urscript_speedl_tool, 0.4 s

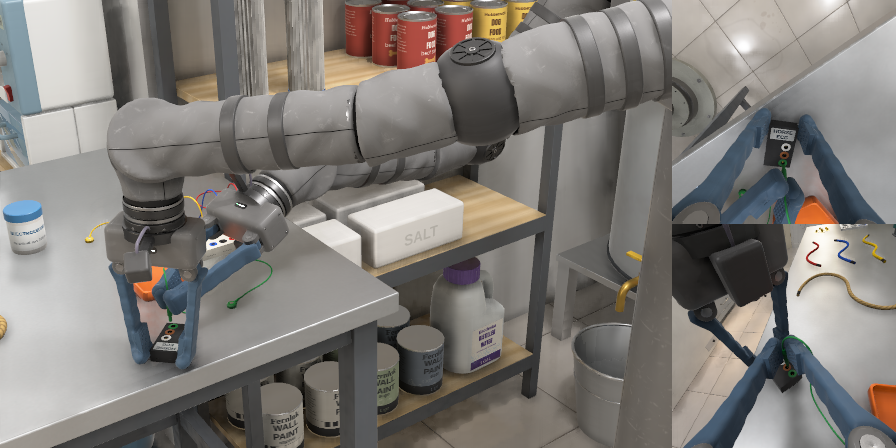R -204 517 882, -61 37 -70, -76 0 65, 4. L -207 558 834, -4 100 -1, -99 -4 16, 33. Camera 576, -1 43 90, 100 2 0

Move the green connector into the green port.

speedl(in_tool([-0.015, 0.002, 0.002, 0.00, 0.00, 0.00]), a=5) # right
rq_move(255) # right
speedl(in_tool([0.000, 0.000, 0.000, 0.00, 0.00, 0.00]), a=5) # left
rq_move(220) # left
